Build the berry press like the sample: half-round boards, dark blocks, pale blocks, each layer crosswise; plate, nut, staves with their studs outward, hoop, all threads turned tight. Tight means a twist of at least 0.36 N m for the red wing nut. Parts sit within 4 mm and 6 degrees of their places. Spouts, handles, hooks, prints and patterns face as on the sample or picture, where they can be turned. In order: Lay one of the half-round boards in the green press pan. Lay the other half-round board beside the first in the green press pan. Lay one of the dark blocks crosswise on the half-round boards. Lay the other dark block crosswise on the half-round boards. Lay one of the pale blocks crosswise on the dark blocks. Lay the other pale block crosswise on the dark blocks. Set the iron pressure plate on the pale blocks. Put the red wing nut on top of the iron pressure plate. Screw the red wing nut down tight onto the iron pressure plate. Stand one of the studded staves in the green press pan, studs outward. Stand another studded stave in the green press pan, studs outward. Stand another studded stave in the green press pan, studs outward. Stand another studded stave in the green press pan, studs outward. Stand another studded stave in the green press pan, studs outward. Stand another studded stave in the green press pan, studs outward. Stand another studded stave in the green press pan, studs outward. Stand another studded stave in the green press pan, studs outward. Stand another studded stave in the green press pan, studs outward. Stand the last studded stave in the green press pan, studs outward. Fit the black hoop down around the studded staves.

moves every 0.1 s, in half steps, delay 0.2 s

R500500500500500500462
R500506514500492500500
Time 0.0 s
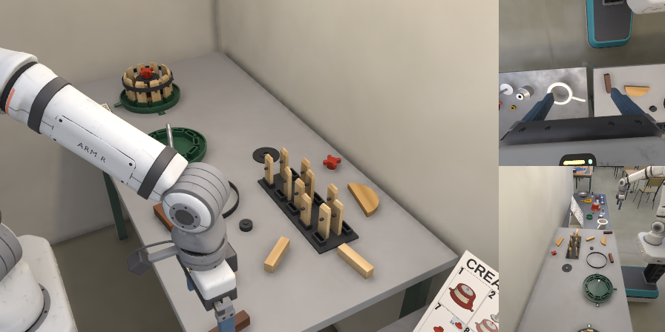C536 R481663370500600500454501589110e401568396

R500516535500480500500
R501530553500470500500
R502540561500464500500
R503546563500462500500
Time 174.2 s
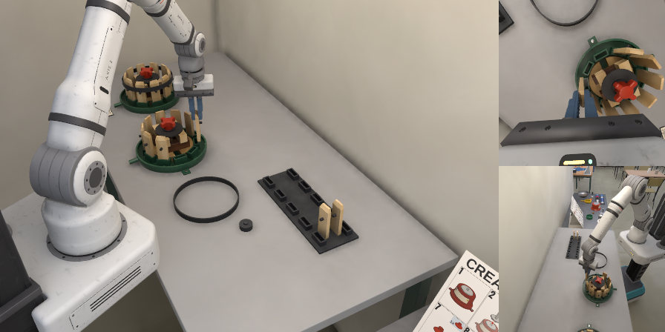C536 R457696571500600501400501492009e435575506

hold
R500500500
R500502500
R502514501
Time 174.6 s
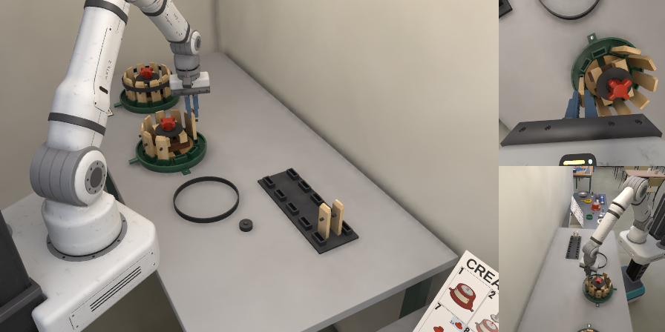C536 R455696573500600501401500485009e433576508

R504528498
R501536498
R501534498
R498524499500498500500
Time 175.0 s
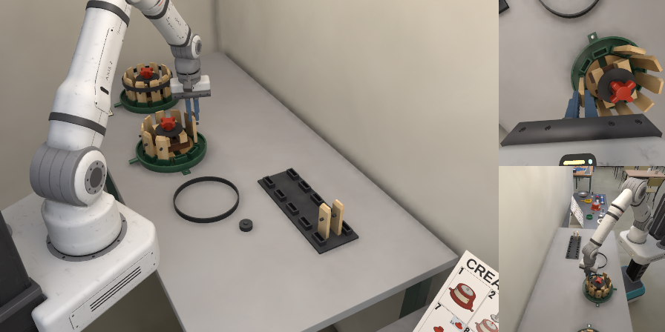C536 R455699573500600501401500486009e434577509

R500516500500498500510
R500508500500500500509
R500506500
hold
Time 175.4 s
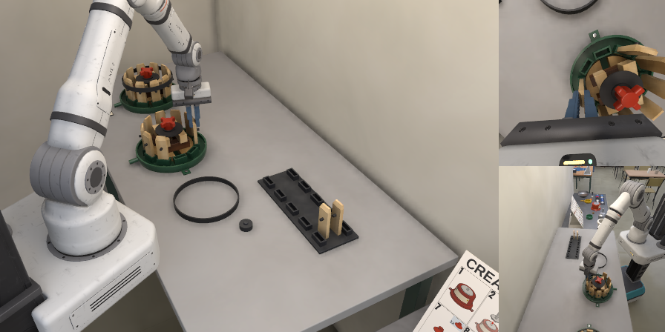C536 R455705573500600501401501485009e434580511

hold
hold
hold
hold
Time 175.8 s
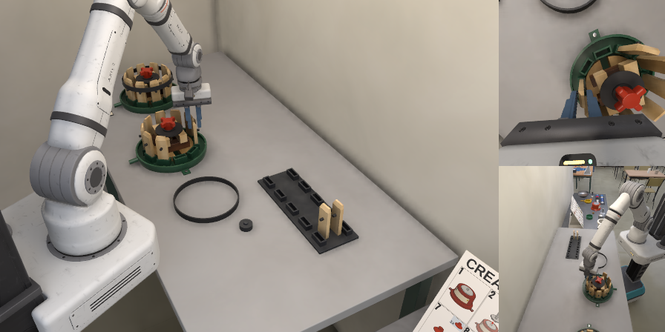C536 R455705573500600501401501485018e435580512

R500494500
R500466500
R503440495500502500506
R516442479500516500500
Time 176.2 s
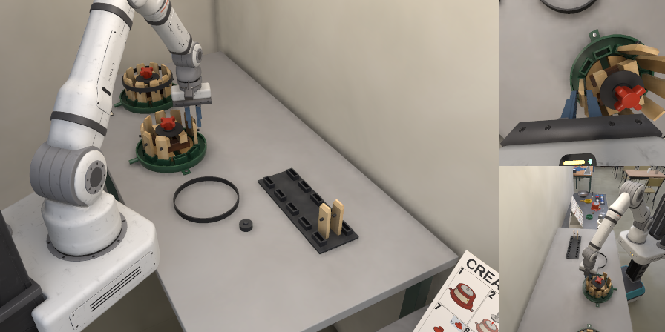C536 R455705573500600501401500485018e434580512

R532468461500530500500
R543488452500538500500
R545496448500540500500
R544498447498542499500
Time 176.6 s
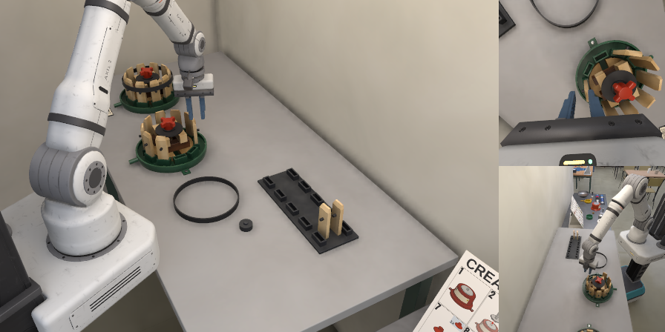C536 R460695568501600501400501499024e435574505

R544498447498542499500
R545500448500540500500
R545500448500540500500
R545500448500542500500
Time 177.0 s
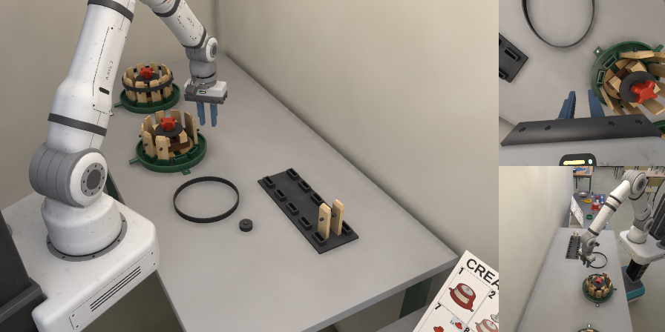C536 R469695557501600500404501528024e439571500

R544500447500542500500
R544500447500540500500
R545500448500540500500
R545500448498540499500
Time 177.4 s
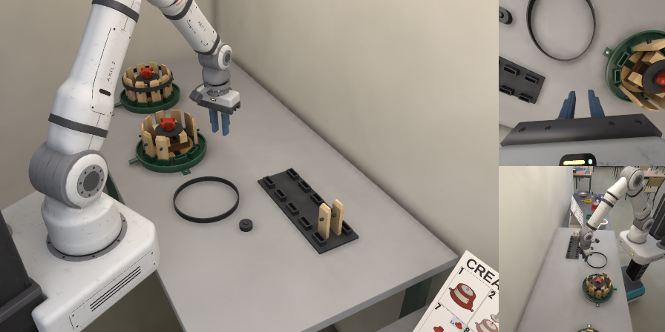C536 R478695546501600501416500554024e443569494

R545500448498540499500
R543500449500540500500
R544502447500540500500
R545502448500540500500
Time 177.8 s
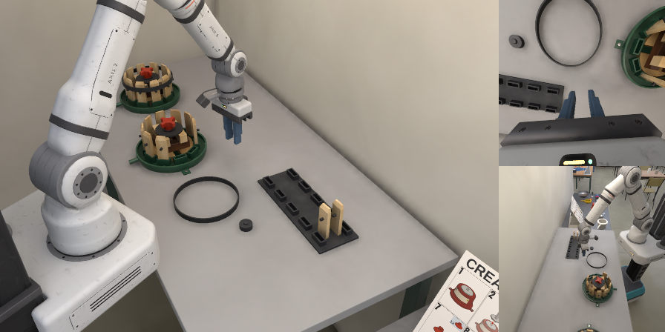C536 R487695536501600500435500576024e448567489

R545500448500542500500
R545500448500542500500
R544500447500540500500
R545500448498540499500
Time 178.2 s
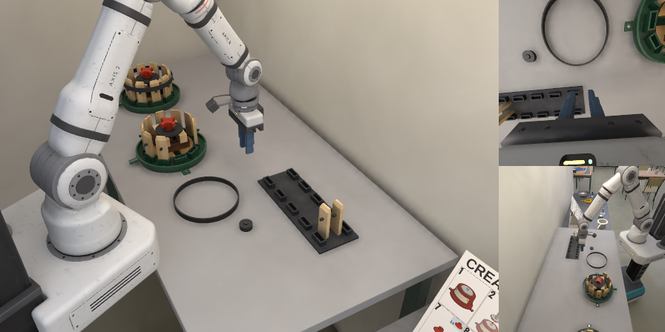C536 R496696525501600501459500591024e452567484

R544500450498540499500
R544500450500540500500
R544500447500540500500
R545500446500540500500
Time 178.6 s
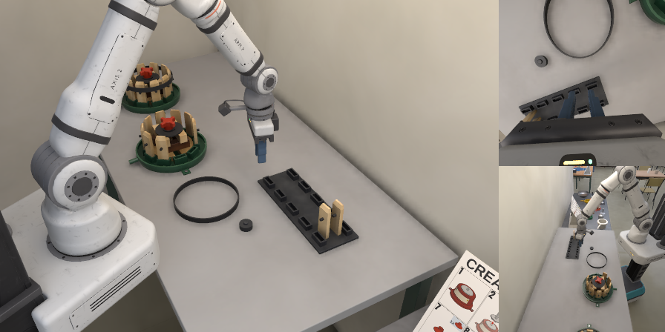C536 R505696515501600500487500599024e457567479

R545500448500540500500
R544502450500542500500
R545502448498542499500
R544502447498540499500
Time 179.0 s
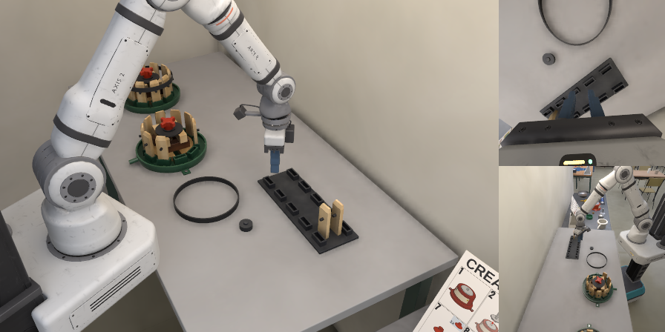C536 R514696504500600501515499599024e462567473

R545500448500540500500
R545500448500540500500
R544500447500540500500
R543500449500540500500
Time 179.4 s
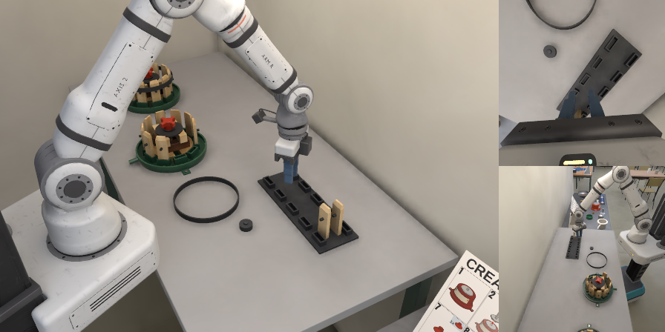C536 R524696494500600500543500590024e466569468

R545502448500542500500
R545502448498540499500
R545500448498540499500
R541500451500538500500
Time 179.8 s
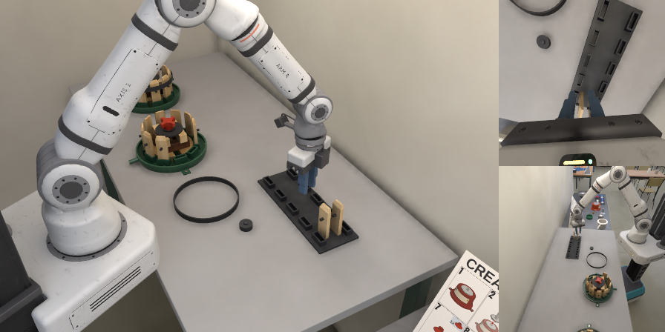C536 R533696483500600500567500574024e471571463

R537502455500536500500
R523500472500522500500
hold
hold
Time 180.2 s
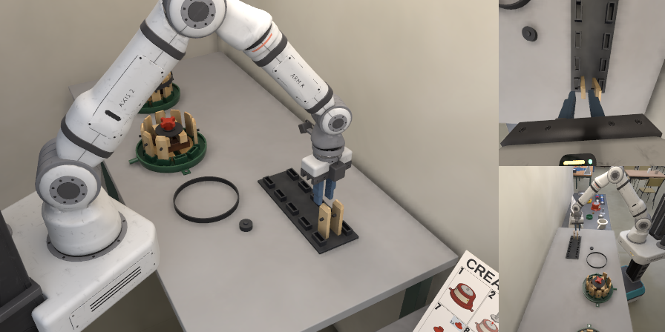C536 R541697474500600500584500554024e476573458

R500500500
R502504501
R502522501
R502540501
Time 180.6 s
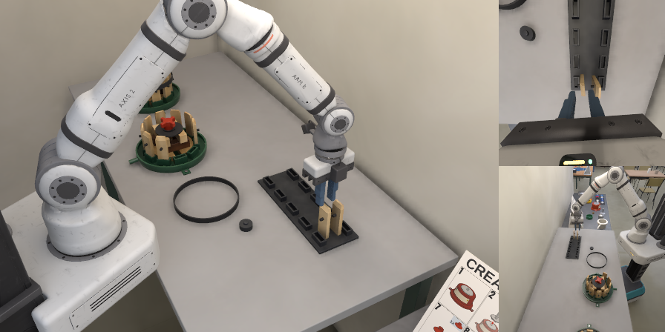C536 R541696473500600500585500553024e476574458

R502546501
R502538501
R500522500
R498508499
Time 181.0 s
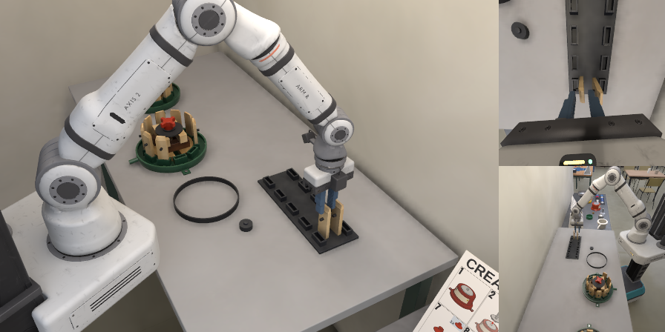C536 R541704473500600500585500553024e480577458

hold
R498498499499500497477
R500500500
R500500500500500500500
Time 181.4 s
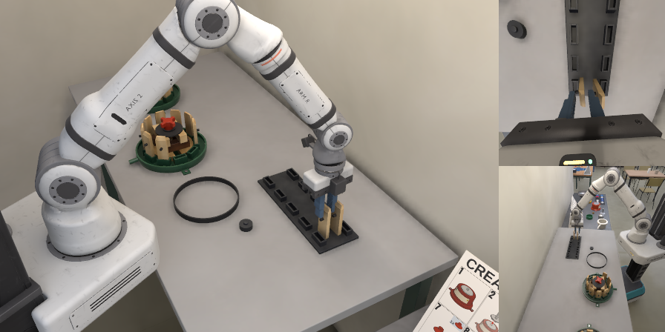C536 R541706473500600500585500553024e481578459

hold
hold
R500500500
hold
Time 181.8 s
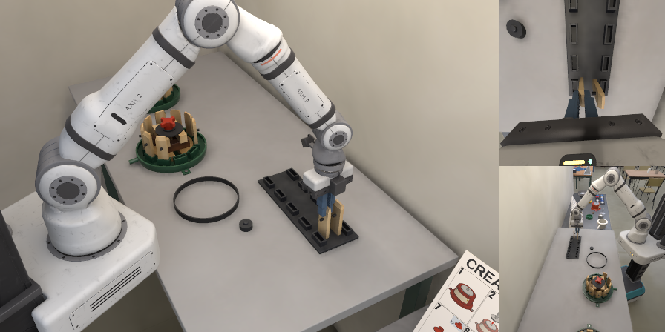C536 R541706473501600500585499553009e481578459

hold
R500474500
R495452504500498500500
R469446525500486500500
R440462549500474500500
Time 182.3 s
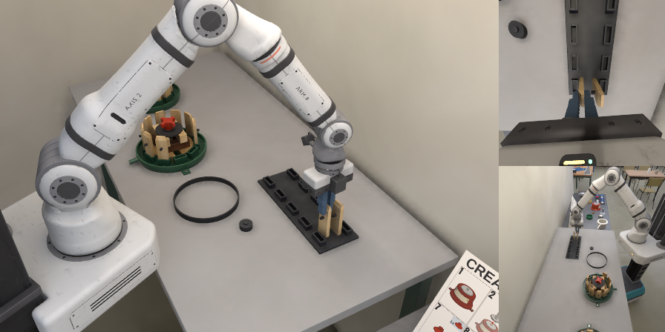C536 R541703473501600500584499554009e480578459

R420478568500464500500
R413490572500462500500
R410496573500462500500
R410498573500462500500
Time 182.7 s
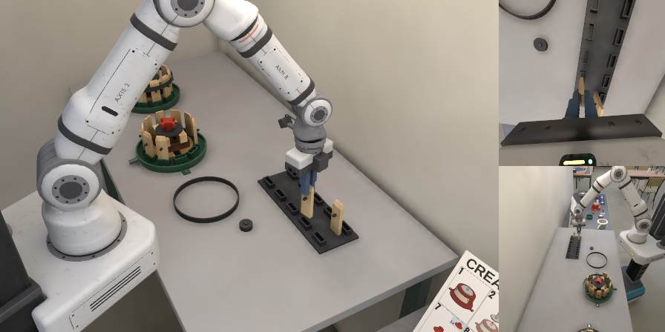C536 R529696484501600500573499569009e471570462

R410500573502460501500
R410500573501460503500
R410500573501460503500
R410498573500462500500
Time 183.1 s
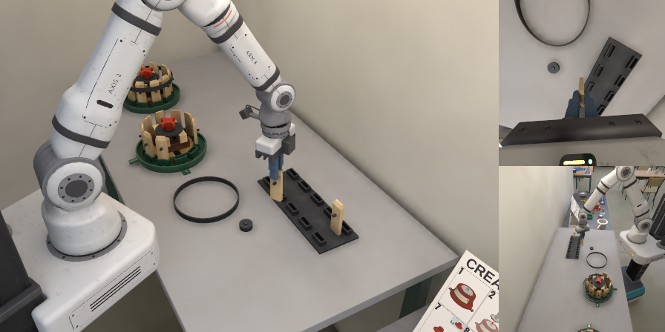C536 R511696499502600500551499586009e461565469

R410500573500462500500
R410500573502460501500
R412500574502460501500
R412500574502462501500
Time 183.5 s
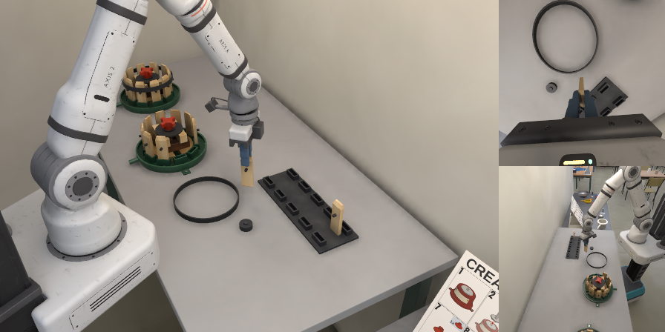C536 R493696513502600500526500597009e452563476

R409500574500462500500
R410500573499460502500
R410500573499460502500
R412500574502462501500
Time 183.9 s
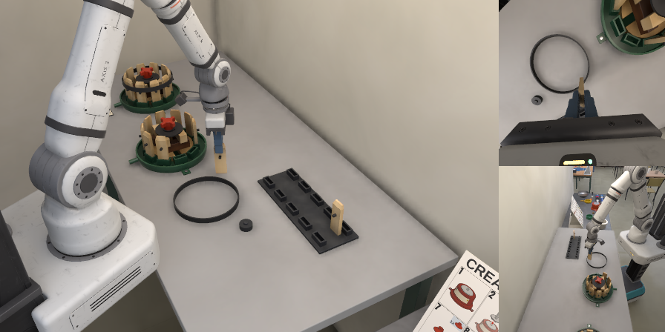C536 R477696527501600500502500600009e443563484

R412500574502462501500
R413500572502462501500
R422500566502466501500
R435500553502472501500
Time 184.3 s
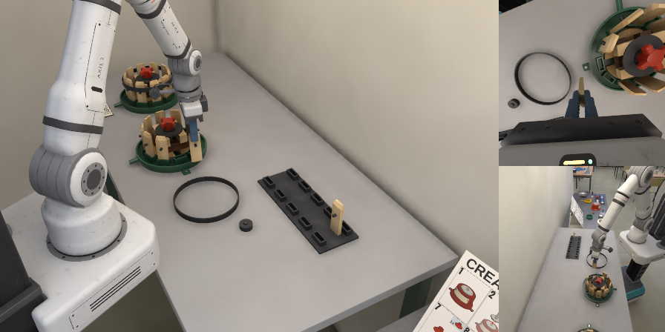C536 R456696543501600500471500596009e434564491

R460498532500482500500
hold
hold
hold
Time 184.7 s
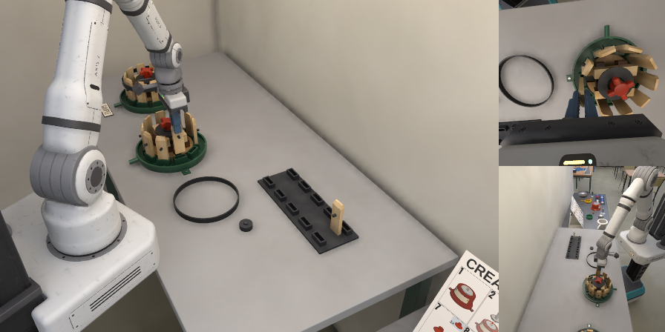C536 R445696553501600501455500589009e428566496

hold
hold
R503500499
hold
hold
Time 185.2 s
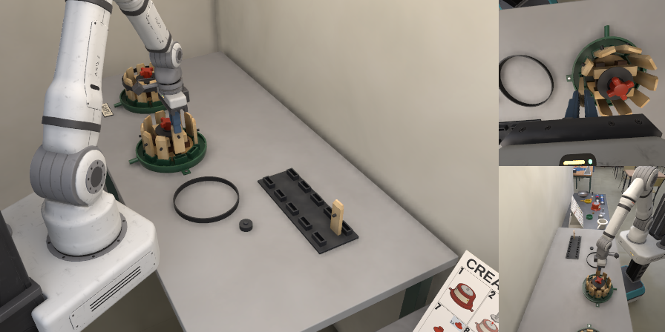C536 R445696553501600501455500589009e427566497

hold
R498516499
R496530500
R496538500
R497534501
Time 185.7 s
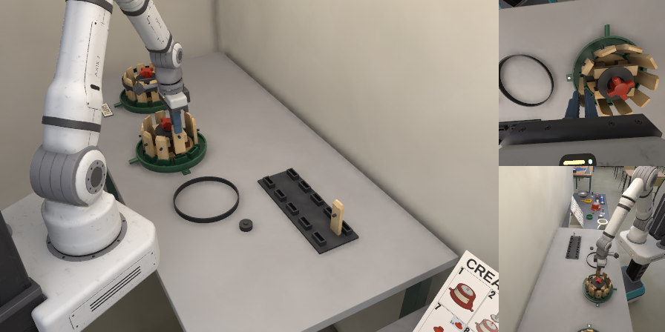C536 R445697553501600501455500589009e428566497

R501526498
R500518500500500500510
R500510500499500502509
hold
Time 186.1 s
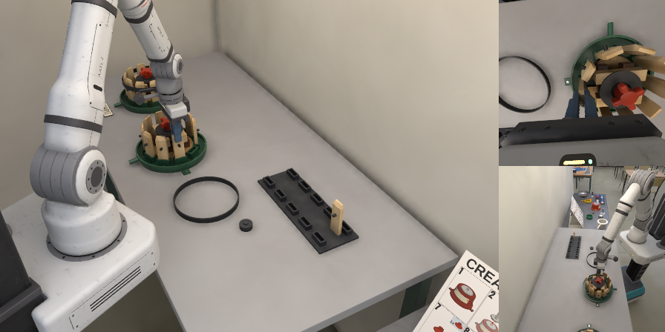C536 R445704553501600501455500589009e429570502

hold
R500500500
hold
hold
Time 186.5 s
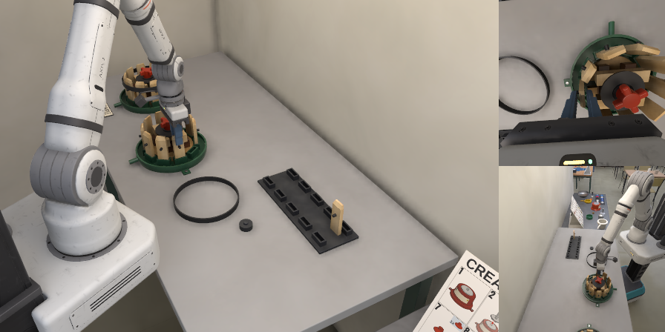C536 R445705553500600500455500589018e429571503

hold
hold
hold
hold
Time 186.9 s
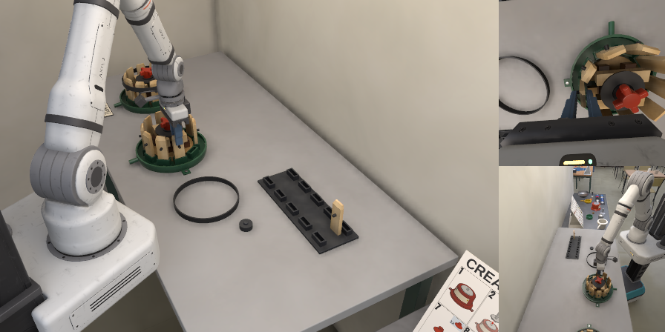C536 R445706553500600500455500589018e429571503

hold
hold
hold
hold
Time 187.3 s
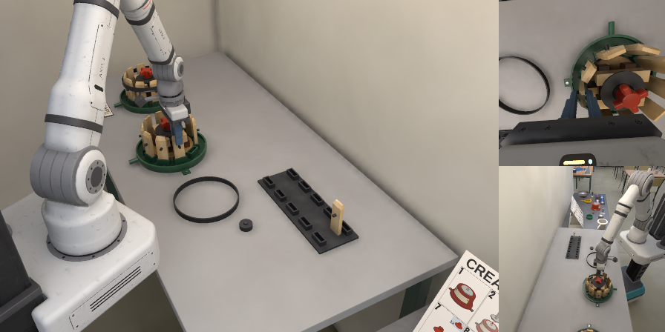C536 R445705553500600500455500589018e429570503

R500466500
R506438494500504500506
R536440473501516498500
R571468449500530500500
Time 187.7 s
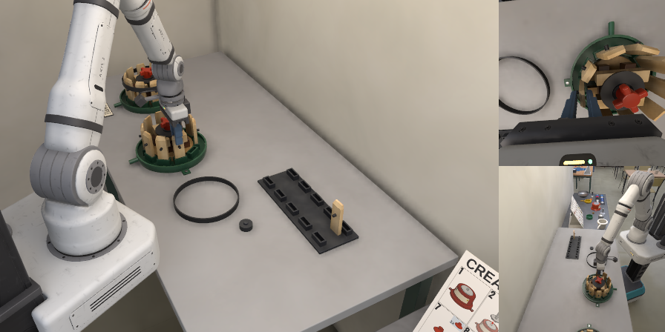C536 R445705553500600500455500589018e429569501

R593488434500538500500
R598496430500540500500
R596498429498540499500
R596500429498540499500
